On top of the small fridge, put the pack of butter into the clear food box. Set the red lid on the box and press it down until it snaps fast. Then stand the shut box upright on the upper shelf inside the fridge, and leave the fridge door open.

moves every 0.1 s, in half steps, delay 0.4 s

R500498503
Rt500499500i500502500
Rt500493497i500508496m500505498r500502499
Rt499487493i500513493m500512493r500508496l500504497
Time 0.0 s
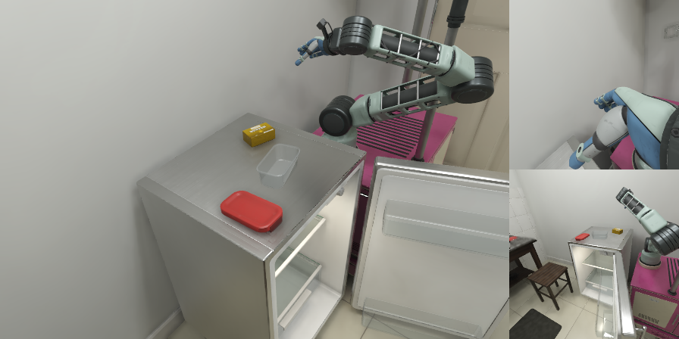C537 R529595529421559520521495598081t513490603i518589604m503590605r489590602l476588586e656613503

Rt500483489i500518488m500514491r500512493l499510493
Rt499486489i500516488m500513490r500517488l498515486
Ri500511490m500510491l498513488
Rr500509493
Rm500504497
Rt501500500i500499501m500501501r500499500
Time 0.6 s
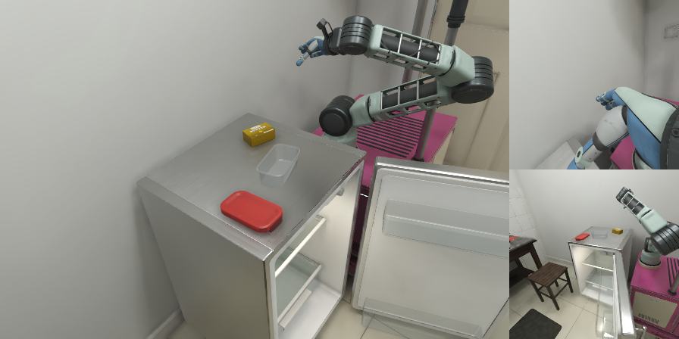C537 R529595529421559520521495598081t512477597i518599600m503600599r489597598l476591584e656613503

R498502496501498498500t501502501i500499500m500500501r500496503l501499501
R495504486504494498500t501507505i500495503m500497501
R492510471509490494500t501502502i500497502m500496502
R485516454514484488500t500506504i500497502
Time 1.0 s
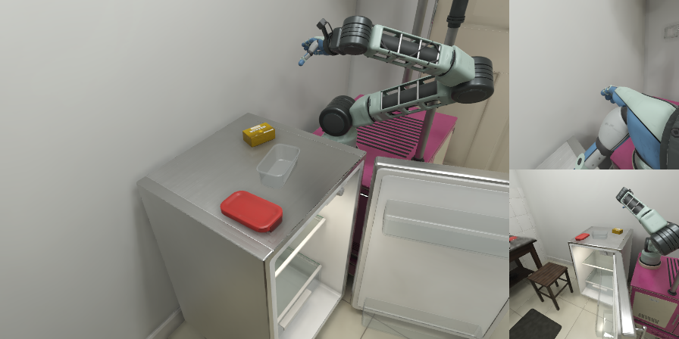C537 R529595529421559520521495598081t511469590i518610590m503610591r489611588l474603572e656613503

R480520440518478486500t500516509i500492505m500495503
R477524433519476484500t500501500i500500501m500501500
R477526428520474483500t500507504i500496503m500497502
R477526428522474484500t500490494i500504498m500502500
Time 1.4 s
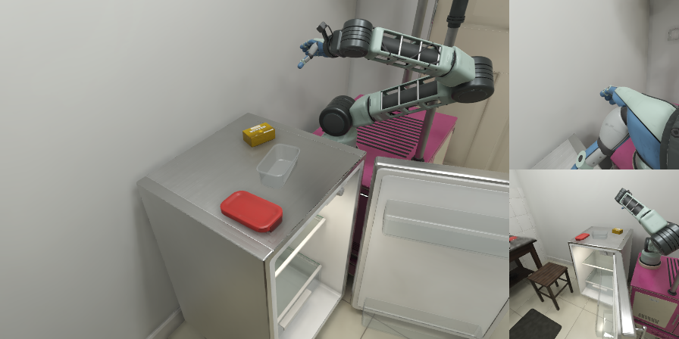C537 R528596525422560519517491598081t513473593i518606592m503608592r489607591l475602573e656613503

R477524428522474484500m500501500
R477524428520474483500t500492495
R475524429520474483500e480468507
R475526429522474484500e476466505
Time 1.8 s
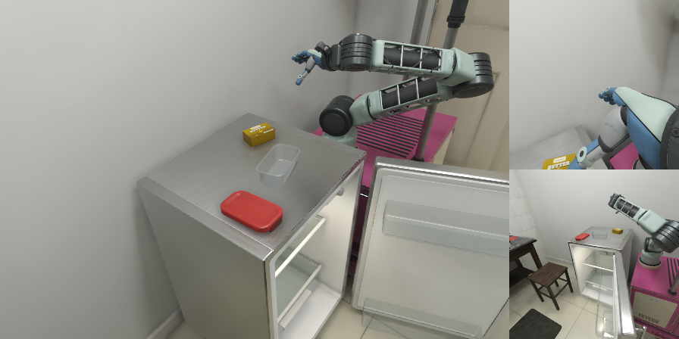C537 R523601510427566515497475597081t513480597i518603595m503606594r489607591l475602573e655610505

R477526428522474484500
R477524428520474483500
R476524432520474483500
R476524435522474484500
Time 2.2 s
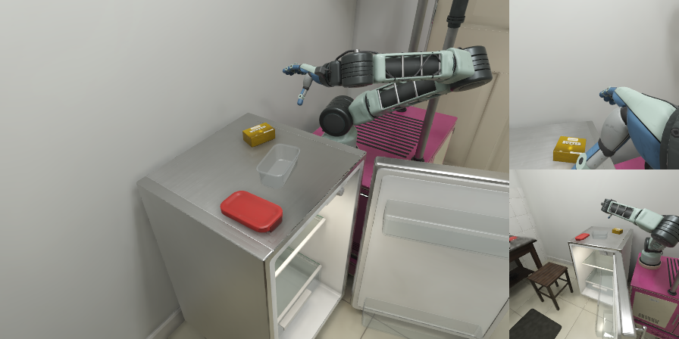C537 R518607494433573513475461589081t513473593i518606593m503607594r489607591l475602573e652604506

R477524438522472484500
R477522440520472483500
R477522443519474484500
R478522446520474483500
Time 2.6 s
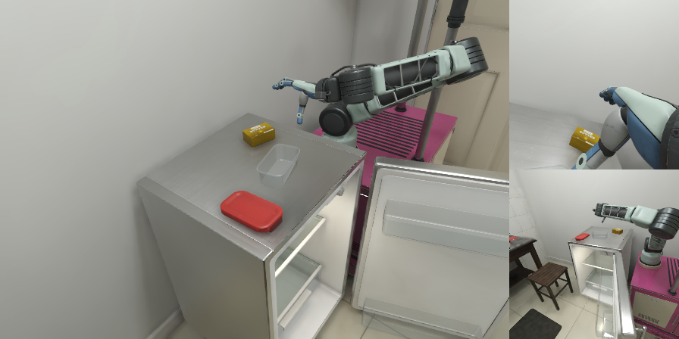C537 R513613478440579514454452574081t513472593i518606593m503607594r489607591l475602573e645598505

R477522450522474484500
R479522454521474486500e456468499
R478522459520474483500e453466503
R476520465520474483500e454468501
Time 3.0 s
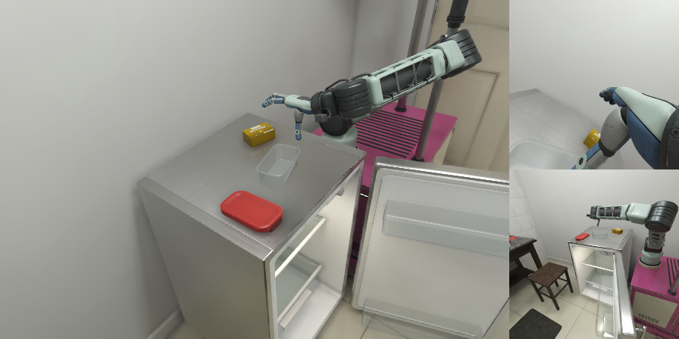C537 R508619464447583516434448554081t513472593i518606593m503607594r489607591l475602573e637592503

R479520472522474484500
R480518477522474484500
R481518486520474483500
R481518496520474483500
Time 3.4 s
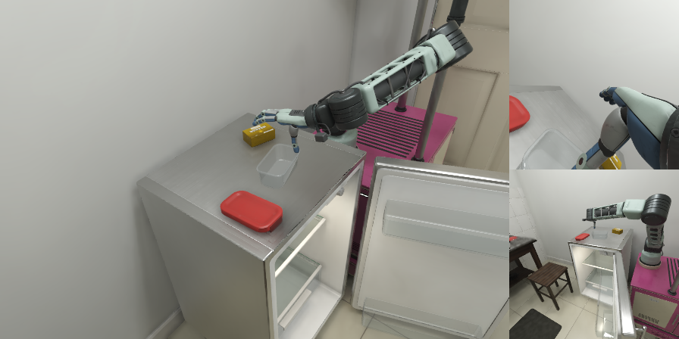C537 R503624454455587521419450532081t513472593i518606593m503607594r489607591l475602573e627585503

R482516511522474484500
R482514524522474484500
R485512546520474483500
R486510572519474484500e459446579
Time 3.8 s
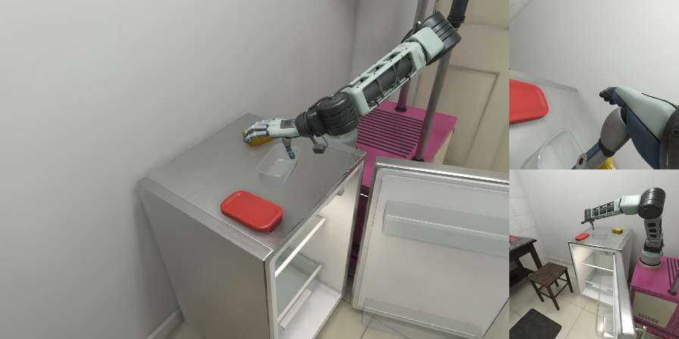C537 R498629448461588528410458507081t513472593i518606593m503607594r489607591l475602573e618579504

R488504593518478486500e462446594
R492500604516482489500e470454600
R496498609514484491500e483464600
R496498609514486491500e496476589
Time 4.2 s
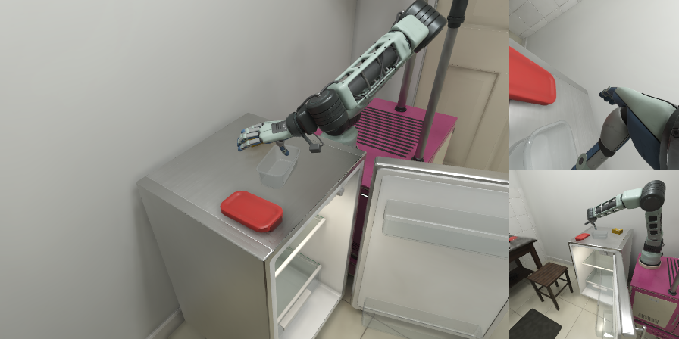C537 R494633453466587535406471483081t513472593i518606593m503607594r489607591l475602573e609571512

R496498609513486490500e513486577
R497498608512486491500e527496565
R497500610513488492500
R496506609513488492500
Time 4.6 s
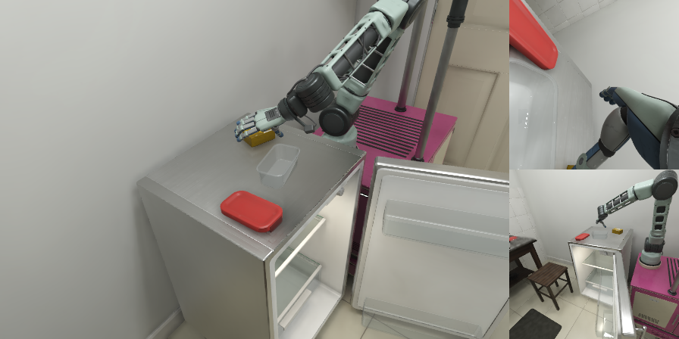C537 R492634475468585541408483465081t513472593i518606593m503607594r489607591l475602573e603560533

R495524594510488493500
R499548569506492495500
R499554542505496496500
R500542517
